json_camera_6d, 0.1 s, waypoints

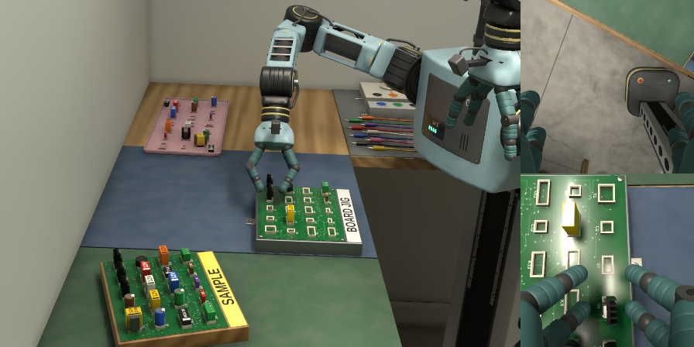R 23 26 1639, -6 99 -11, -100 -6 -2, 31, tips 19 -24 131, 19 23 131, -19 24 131, -19 -24 131. L 337 -58 1159, -4 91 41, -44 -38 81, 112, tips 19 66 131, 19 -66 131, -19 -66 131, -19 66 131. Base. Camera 755, 5 -91 -40
{"right": {"position": [0.023, 0.026, 1.639], "rotation": [0.024, -0.104, -0.994, -0.998, -0.060, -0.018], "gripper": 0.031, "thumb": [0.019, -0.024, 0.131], "index": [0.019, 0.023, 0.131], "middle": [-0.019, 0.024, 0.131], "ring": [-0.019, -0.024, 0.131]}, "left": {"position": [0.337, -0.058, 1.159], "rotation": [-0.896, 0.143, -0.420, -0.442, -0.383, 0.811], "gripper": 0.112, "thumb": [0.019, 0.066, 0.131], "index": [0.019, -0.066, 0.131], "middle": [-0.019, -0.066, 0.131], "ring": [-0.019, 0.066, 0.131]}, "base": [0.000, 0.000, 0.000]}

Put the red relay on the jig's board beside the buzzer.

{"right": {"position": [0.023, 0.025, 1.639], "rotation": [0.020, -0.107, -0.994, -0.999, -0.045, -0.016], "gripper": 0.036, "thumb": [0.019, -0.026, 0.131], "index": [0.019, 0.026, 0.131], "middle": [-0.019, 0.026, 0.131], "ring": [-0.019, -0.026, 0.131]}, "left": {"position": [0.336, -0.059, 1.159], "rotation": [-0.896, 0.142, -0.421, -0.442, -0.383, 0.811], "gripper": 0.112, "thumb": [0.019, 0.066, 0.131], "index": [0.019, -0.066, 0.131], "middle": [-0.019, -0.066, 0.131], "ring": [-0.019, 0.066, 0.131]}, "base": [0.000, 0.000, 0.001]}
